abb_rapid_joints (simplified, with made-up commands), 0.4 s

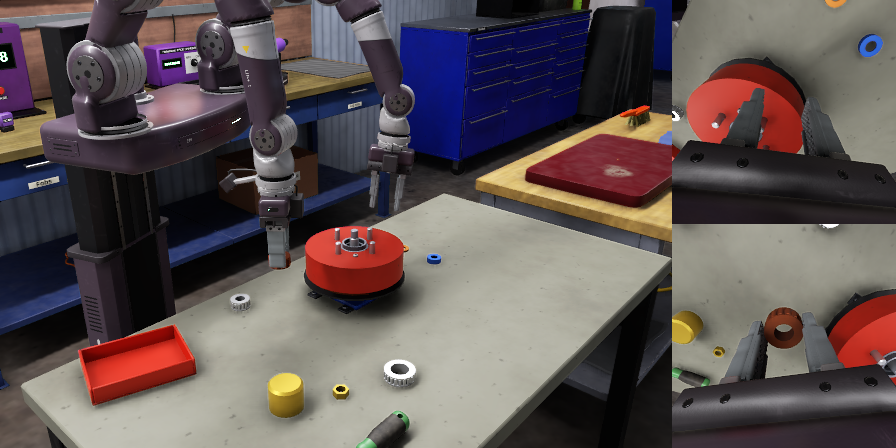R joints -6 25 44 101 4 9 -18, 366 -153 165, -1 1 -100, -35 94 1, 40. L joints 2 40 35 81 15 30 -90, 456 172 161, -7 -13 -99, 96 26 -10, 42. Torso joints 911. Base. Camera 869 -1058 668, -36 84 -40, 92 39 -1
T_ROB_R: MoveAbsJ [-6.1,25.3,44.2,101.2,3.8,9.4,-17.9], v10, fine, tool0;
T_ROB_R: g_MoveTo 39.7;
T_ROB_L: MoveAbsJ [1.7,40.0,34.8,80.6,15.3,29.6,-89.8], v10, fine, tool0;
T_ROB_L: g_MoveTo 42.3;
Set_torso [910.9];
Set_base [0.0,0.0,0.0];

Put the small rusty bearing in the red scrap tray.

T_ROB_R: MoveAbsJ [10.3,23.6,50.1,109.7,-5.5,-3.2,-22.6], v300, fine, tool0;
T_ROB_R: g_MoveTo 0.0;
T_ROB_L: MoveAbsJ [-6.2,35.4,37.2,81.6,17.1,28.8,-113.6], v150, fine, tool0;
Set_base [0.1,0.0,0.0];
